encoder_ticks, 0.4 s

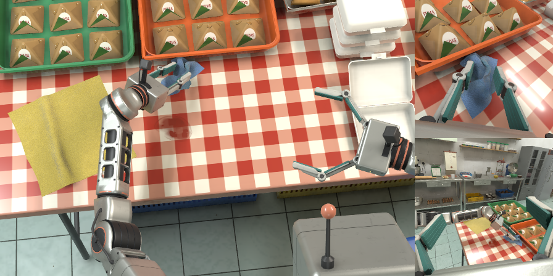R joints 85 35 -37 133 -131 62 -4, 516 4 1207, 43 90 -7, 87 -39 29, 144. L joints 71 24 -34 52 -116 61 -64, 897 241 801, 61 -59 -53, -69 -72 0, 40. Torso joints 173. Camera -47 256 2469, 40 -4 -91, -11 -99 0
3009,2449,1625,3565,556,2759,2004,144,2861,2325,1664,2635,725,2741,1325,40,173

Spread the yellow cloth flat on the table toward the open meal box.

3010,2448,1624,3565,555,2759,2005,144,2849,2439,1667,2778,710,2802,1409,69,174
